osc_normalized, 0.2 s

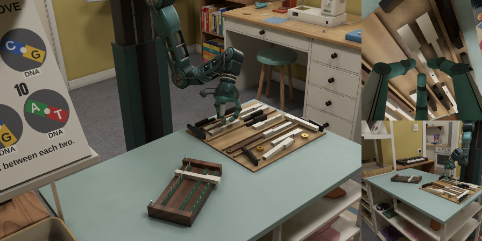R 422 24 55, -5 0 -100, -48 88 2, 25, tips 0 -21 152, 18 10 153, -18 10 152. Base. Camera 1479 -984 836, -71 53 -47, 62 78 -6

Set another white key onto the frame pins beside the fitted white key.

[0.000, -0.002, -0.057, -0.006, 0.004, -0.008, 0.66, 0.000, 0.000, 0.000, 0.000, 0.000, 0.000, 0.000, 0.000, 0.000, 0.000, 0.000, 0.000]
